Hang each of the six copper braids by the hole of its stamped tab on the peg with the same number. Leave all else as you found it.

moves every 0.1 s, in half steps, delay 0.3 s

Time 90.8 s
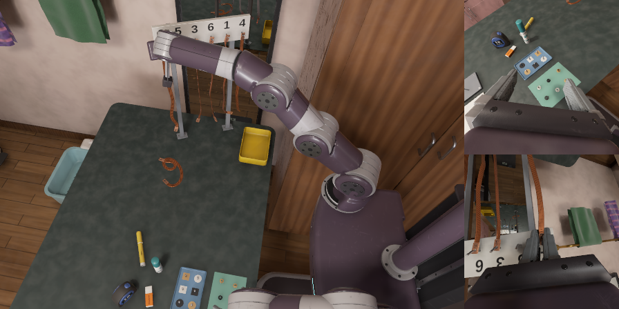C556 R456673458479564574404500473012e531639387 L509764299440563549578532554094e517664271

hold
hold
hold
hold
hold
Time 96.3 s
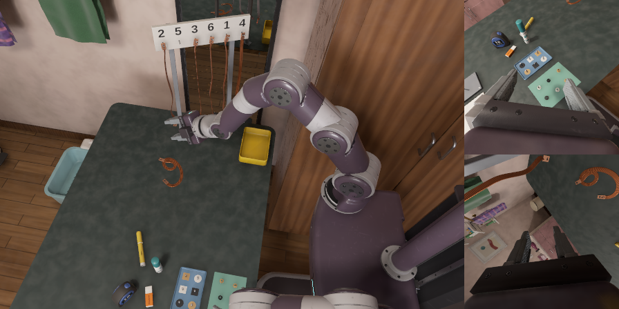C556 R458725423425556534536579450046e537634386 L509764298440563549578532554094e517664271

R497540482510468484500
R497542482512468484500
R497540482512470484500
R499542484512470484500
R500542485513472481500
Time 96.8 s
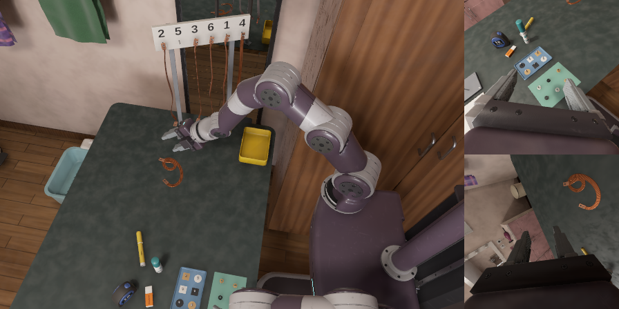C556 R456737418426566517560575472046e534641390 L509764298440563549578532554094e517664271

R501542489515472481500
R501542491518474482500
R501542491519476482500
R501542491519476482500
R498540494522476483500
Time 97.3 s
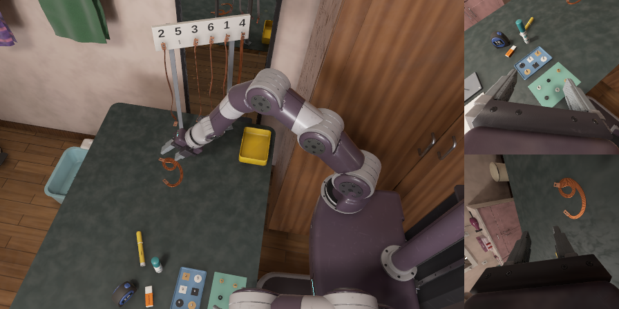C556 R455750414436576507577564500046e529648392 L509764298440563549578532554094e517664271

R499540496524478482500
R497536497526480482500
R498534499526482484500
R495534497527482486500
R493534498529482487500
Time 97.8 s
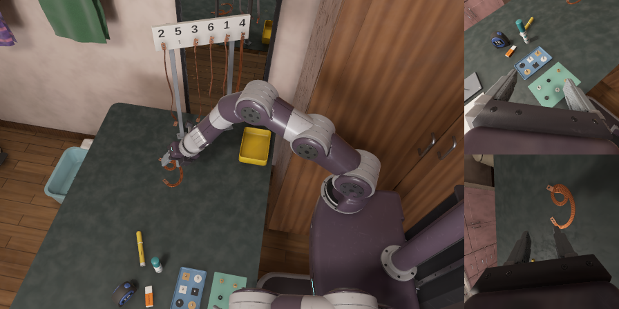C556 R455762413448585511583547530046e523656391 L509764298440563549578532554094e517664271

R493532496532482488500
R492528494533484490500
R491528492533484492500
R491528492532484494500
R491528492530486497500
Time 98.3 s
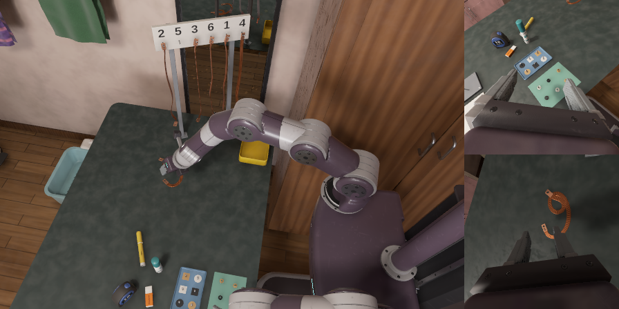C556 R453771413457587524581526552046e518665385 L509764298440563549578532554094e517664271

R492524494525488501500
R495520497520490502500
R498516501515492502500
R501512502509494501500
R501506502505498503500
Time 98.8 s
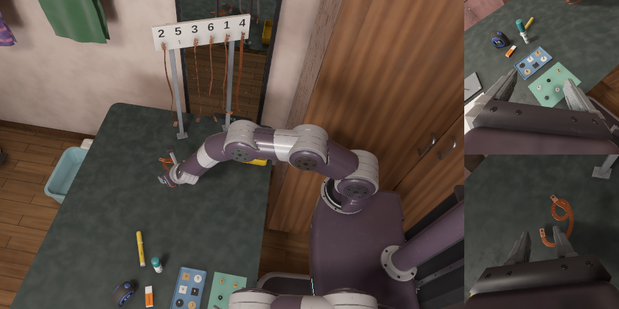C556 R450780411456579543573504568046e516677378 L509764298440563549578532554094e517664271

R502502501
hold
hold
hold
hold
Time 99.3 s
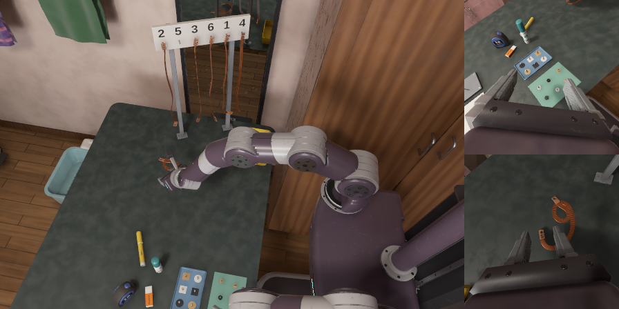C556 R449783411454575547571500570046e516682376 L509764298440563549578532554094e517664271

R502498501
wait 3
R498510501500498500476
R492522502
R490528503500498500500
R490526503
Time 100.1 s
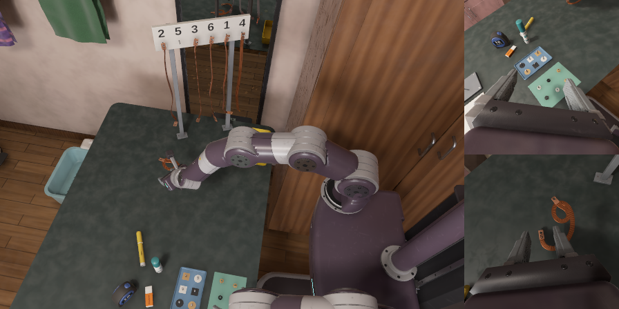C556 R449783412454575547571500570046e516682376 L509764298440563549578532554094e517664271

R491522505
R494520506
R497514505
R501508502
R502506499
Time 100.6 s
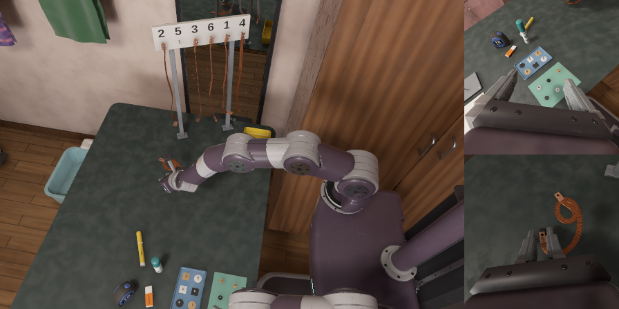C556 R446790413454576546570500571022e515691377 L509764298440563549578532554094e517664271

R501504498
R502504499500498500478
hold
hold
hold
